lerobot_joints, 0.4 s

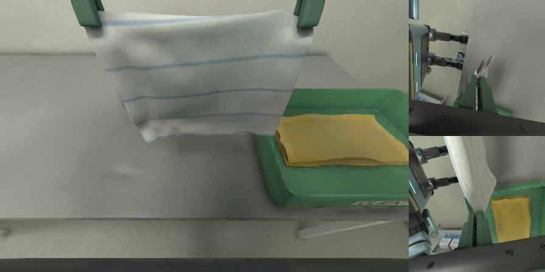R joints 167 21 -99 77 -40 115 -29, 447 -117 321, -27 -5 -96, 96 1 -27, 4. L joints 164 24 -94 79 139 -115 -25, 444 128 322, -27 -1 -96, 96 0 -27, 5. Torso joints 278. Base. Head 0 52. Camera 229 0 372, 62 0 -78, 0 -100 0
{"right_j1.pos": 167.1, "right_j2.pos": 20.6, "right_j3.pos": -99.2, "right_j4.pos": 76.9, "right_j5.pos": -40.0, "right_j6.pos": 115.3, "right_j7.pos": -28.5, "right_grip.pos": 3, "left_j1.pos": 164.0, "left_j2.pos": 24.3, "left_j3.pos": -93.6, "left_j4.pos": 79.0, "left_j5.pos": 138.7, "left_j6.pos": -115.4, "left_j7.pos": -25.0, "left_grip.pos": 5, "t1.pos": 278.0, "forward.pos": 0.0, "left.pos": 0.0, "turn_left.pos": 0.0, "pan.pos": 0.0, "tilt.pos": 51.5}

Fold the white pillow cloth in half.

{"right_j1.pos": 167.1, "right_j2.pos": 20.6, "right_j3.pos": -99.2, "right_j4.pos": 76.9, "right_j5.pos": -40.0, "right_j6.pos": 115.3, "right_j7.pos": -28.4, "right_grip.pos": 2, "left_j1.pos": 164.0, "left_j2.pos": 24.4, "left_j3.pos": -93.6, "left_j4.pos": 79.1, "left_j5.pos": 138.7, "left_j6.pos": -115.5, "left_j7.pos": -25.0, "left_grip.pos": 4, "t1.pos": 278.0, "forward.pos": 0.0, "left.pos": 61.6, "turn_left.pos": 0.0, "pan.pos": 0.0, "tilt.pos": 51.5}
